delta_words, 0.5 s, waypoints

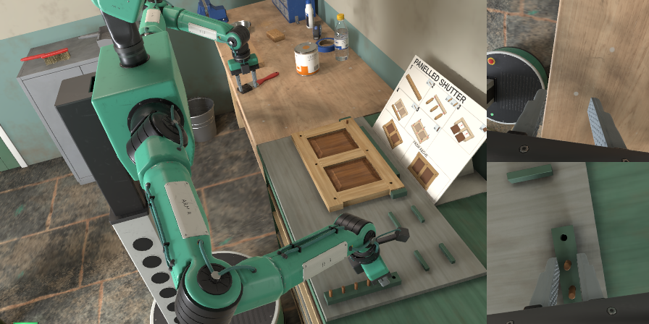R 178 930 609, 33 94 7, 20 0 -98, 22. L -134 841 1482, 0 100 0, 98 -1 20, 50. Base. Camera 1870, -11 64 76, 98 18 0

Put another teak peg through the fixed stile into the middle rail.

R up 2 tipaway 0 close 22 L right 0 tipaway 0 B500500500
